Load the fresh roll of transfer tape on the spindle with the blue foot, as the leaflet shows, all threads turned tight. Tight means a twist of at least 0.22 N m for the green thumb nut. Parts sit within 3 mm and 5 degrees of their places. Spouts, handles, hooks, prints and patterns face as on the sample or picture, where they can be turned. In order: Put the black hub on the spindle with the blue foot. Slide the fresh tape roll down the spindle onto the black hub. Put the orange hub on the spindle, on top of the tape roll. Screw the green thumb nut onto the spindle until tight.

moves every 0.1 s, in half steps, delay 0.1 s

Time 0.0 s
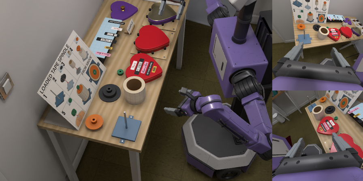C553 R528815605468566432417515554094e592832689 L525808466443561555563490577094e618829422

hold
B501500504
B502500514
B505500528
R498500498 L500500498 B507500543
L500500496 B510500556
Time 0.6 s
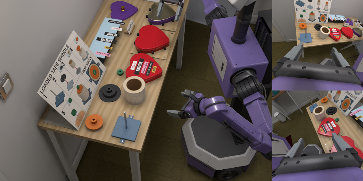C553 R525815601471565430415515550094e587832688 L528807462440561552559490580094e622829421

R498500496 B511501567
L502500496 B513501575
B513501580
R500500498 B514501582
B514501582
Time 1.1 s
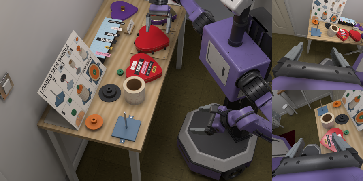C553 R512815575489566425405515528094e552832675 L549808440429561536538490592094e648829424

B514501578
B512501572
B511501563
B509501552
L500500502 B507500539
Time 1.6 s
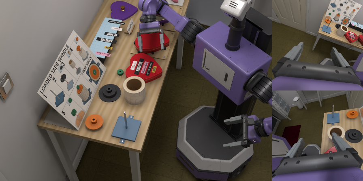C553 R505815545508566425401515503094e518832651 L574808424422561517514490599094e675829434

R500500504 L498500502 B504500524
B502500511
L498498504
hold
hold
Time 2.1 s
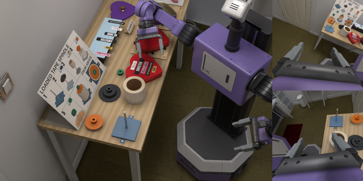C553 R504815538512566426401515497094e509832642 L580807422422561512508490599094e683829438

hold
R498502500500500500466
R482510500500504502500
R462522500500508502500
R434540497500516504500
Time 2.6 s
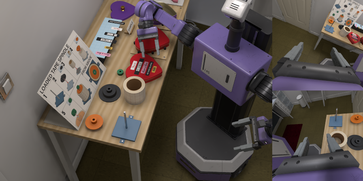C553 R502816538511566425401515499060e509833643 L580808421422561512508490599094e683829438

R414554498497520506500
R398564496497524508500
R390566497497526510500
R386570499499526510500
R384572499499528510500
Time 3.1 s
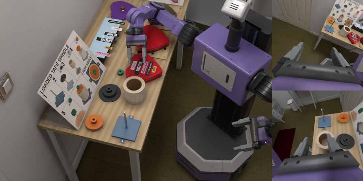C553 R482828537496565424402510514060e513837645 L580807422422561512508490599094e683829438

R386574499499528510500
R388576499497528510500
R394582500497528510500
R401588500497528510500
R413594501499526510500
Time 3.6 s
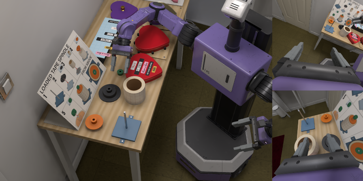C553 R461843537479563425405505531060e513838645 L580808421422561512508490599094e683829438

R430594501499524508500
R450586501499522508500
R468574501497518506500
R484552500498512504500
R492530501
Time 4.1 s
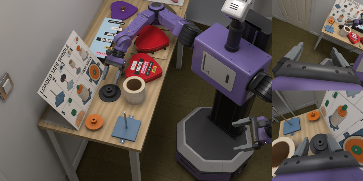C553 R449862537464560429411501546060e514839646 L580808421422561512508490599094e683829438

R498512500500504502500
hold
hold
hold
hold
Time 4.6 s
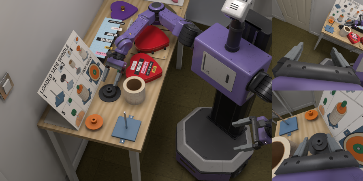C553 R448863537462560430412500547060e515839646 L580808421422561512508490599094e683829438

R496516496
R493530489
R491544485
R492546483
R493540485
R495532487
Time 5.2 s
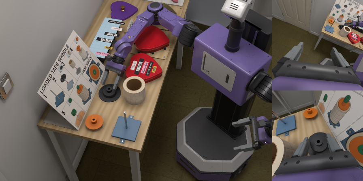C553 R447870535462560430412500547060e512837644 L580808421422561512508490599094e683829438

R497518494
hold
R500502500
R500500500500500500460
R500500500500500500460
R500500500500500500460
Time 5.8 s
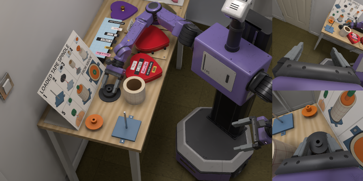C553 R447873534462560430412500547060e511837644 L580808421422561512508490599094e683829438

hold
hold
R500500500500500500461
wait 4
R500480500
R500456500
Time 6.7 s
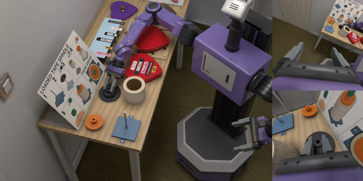C553 R446873534462560430412500547029e511837644 L580808421422561512508490599094e683829438

R500420500500502500500
R500396498500506500500
R503378494500512500500
R503372486500516500500
R509372471500520500500
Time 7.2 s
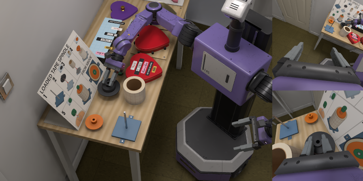C553 R446858533460560431413500550029e510836643 L580808422422561512508490599094e683829438

R516380455500520500500
R525394434500520502500
R534410417500520502500
R540434401500520502500
R545452390498520500500e441418406
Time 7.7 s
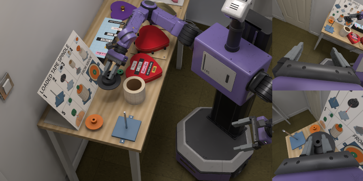C553 R451833522450560438422500563029e498822632 L580808422422561512508490599094e683829438

R548474384498520500500
R550486380498520500500
R550496380500520500500
R550498380500520500500
R547502386500518500500
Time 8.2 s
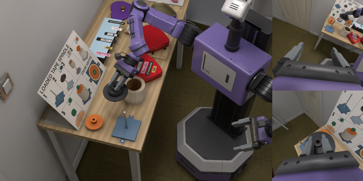C553 R460828500442560445431500572029e490809613 L580808421422561512508490599094e683829438

R544506396498518502500
R536516417
R526526440
R515528467500502500500
R505520486
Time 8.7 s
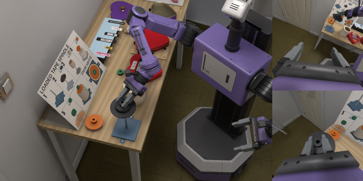C553 R468831479436560452440500580029e488799587 L580808421422561512508490599094e683829438

hold
hold
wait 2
R500502500
R502506500
R502510500
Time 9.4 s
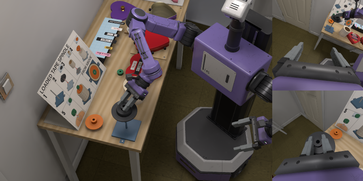C553 R469833478436560452440500580029e487799586 L580808421422561512508490599094e683829438

R502512500
R500514500
R500514502
R500514502
R500514502
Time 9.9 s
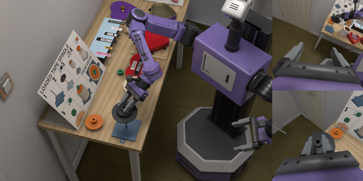C553 R469836478436560452440500580029e487800586 L580808421422561512508490599094e683829438

R500514500
R500514500
R500512500
R500512500
hold
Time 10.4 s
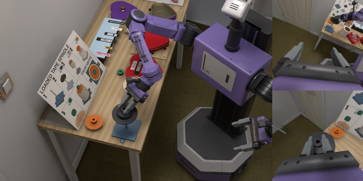C553 R469839478436560452440500580029e487801586 L580808421422561512508490599094e683829438

hold
hold
hold
R500514502
R500528502
R500548502
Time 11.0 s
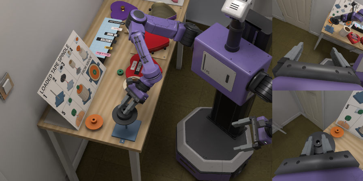C553 R469840478436560452440500580029e486801586 L580808421422561512508490599094e683829438

R500560500
R500570500
R500576500
R502576500
R502576500
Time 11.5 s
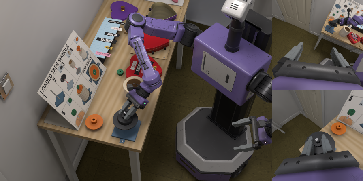C553 R469854478436560452440500580029e485807584 L580808421422561512508490599094e683829438

R502570502
R500560502e493530491
R500548500e495524491
R500536500e494524495
R500526500e499512494
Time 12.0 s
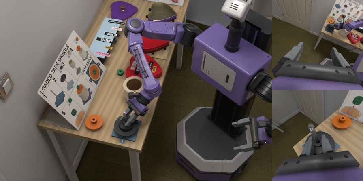C553 R469866478436560452440500580029e483812583 L580808421422561512508490599094e683829438

R502518500e498510496
R502512500
hold
R500502502
hold
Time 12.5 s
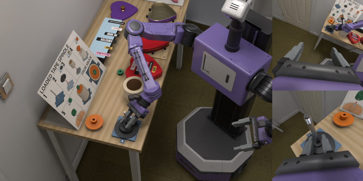C553 R469870478436560452440500580029e483814582 L580808421422561512508490599094e683829438

hold
R500500500500500500521
hold
hold
R500498500
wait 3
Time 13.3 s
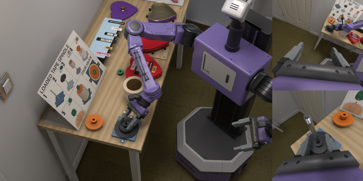C553 R469870478436560452440500580050e483814582 L580808421422561512508490599094e683829438

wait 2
R506480505
R511458511
R516436520500492500500
R517430528502482498500
R515436536504468498500
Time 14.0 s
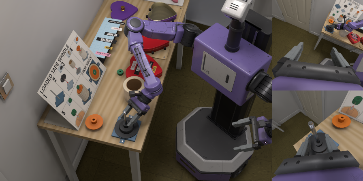C553 R471862480438560450437500578050e484810587 L580808421422561513508490599094e683829438

R512448539504460496520
R510458545504454496500
R507466549504452496500
R505474555504452496500
R502478559504452498500
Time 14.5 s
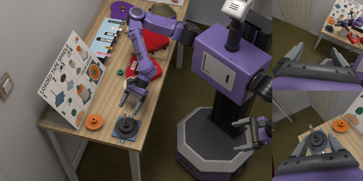C553 R473853490457564436416499554070e487813608 L580808421422561513508490599094e683829438

R502482560504452496500
R502484560504452496500
R502484560504452496500
R502482564504454496500
R496478582502466498500
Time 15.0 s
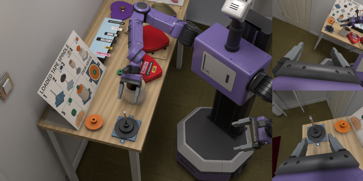C553 R474850501480566428404500526070e492819623 L580808421422561513508490599094e683829438

R492476602502480498500
R488480617
R490488618502496500500
R490506602
R492520578
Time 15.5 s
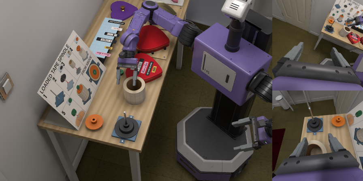C553 R472846522489566426401500514070e504829638 L580807422422561513508490599094e683829438

R493524548
R498520524
hold
hold
R500502500
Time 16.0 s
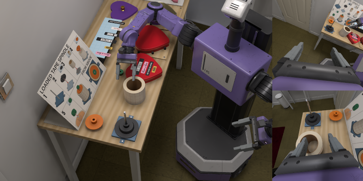C553 R471849530489567426401500514070e511836644 L580808421422561512508490599094e683829438

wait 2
R498518496
R497536490
R498554484
R498556482
R498550484
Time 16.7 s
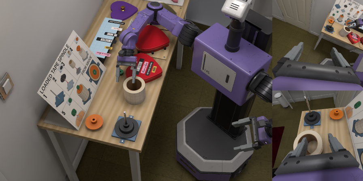C553 R471855529489567426401500514070e511836644 L580808421422561512508490599094e683829438

R499538488
R499524494
hold
hold
R500500500500500500460
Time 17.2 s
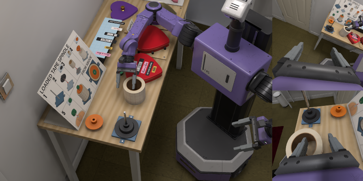C553 R470861527489567426401500514070e510835643 L580808421422561512508490599094e683829438

R500500500500500500460
R500500500500500500460
R500500500500500500470
R500500500
hold
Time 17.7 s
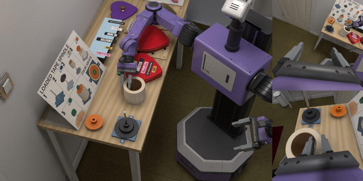C553 R470861527490567427401500514027e510835643 L580808421422561512508490599094e683829438

hold
R500476500
R500452500
R498414498498506500500
R498388496498510500500
R497368488498516500500
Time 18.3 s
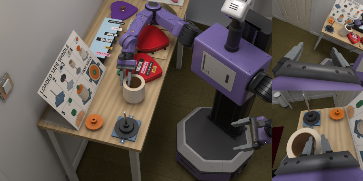C553 R470854527489567427401500515027e509835643 L580808421422561512508490599094e683829438

R492362475500518500500
R488368455500520500500
R484378436500522500500
R482398414498522500500
R478416395498522500500
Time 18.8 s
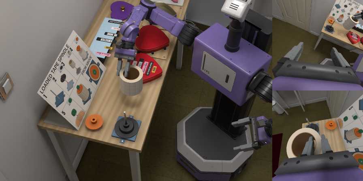C553 R467825517477567430405499530026e498820631 L580808421422561512508490599094e683829438

R476442381498520500500e450418395
R472460373498520500500
R474476373498518500500
R476482379498518500500
R480494400498514500500
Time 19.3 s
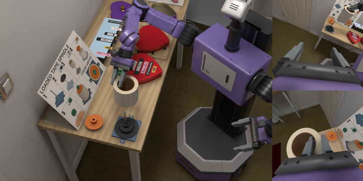C553 R462817494468567433409500542026e490807613 L580808421422561512508490599094e683829438

R484502420
R489510453498504500500
R494508477
hold
hold
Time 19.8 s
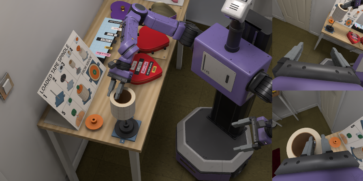C553 R460818481465567435412500547026e488801598 L580808421422561512508490599094e683829438

hold
hold
R502520502500500496500
R502542504501500494500
R502576504501500490500
R502594504501500490500
